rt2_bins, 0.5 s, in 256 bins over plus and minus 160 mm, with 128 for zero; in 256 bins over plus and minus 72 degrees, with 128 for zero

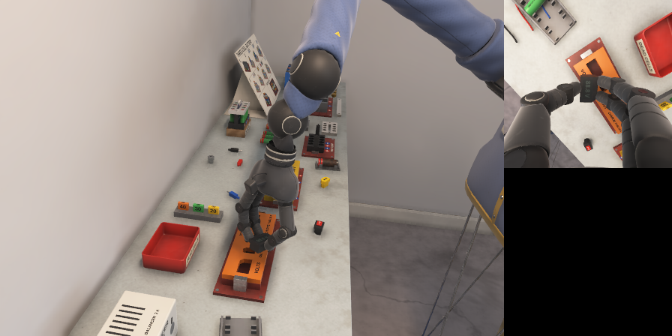R 724 210 113, 13 8 -99, 75 -66 4, 25, tips 0 -23 176, 15 24 178, -15 25 178. Base. Camera 711 946 670, 5 -88 -47, -100 -8 4

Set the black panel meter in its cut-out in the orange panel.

0 155 138 107 119 139 183 238 128 128 128 128 128 128 128 128 128 128 128 128
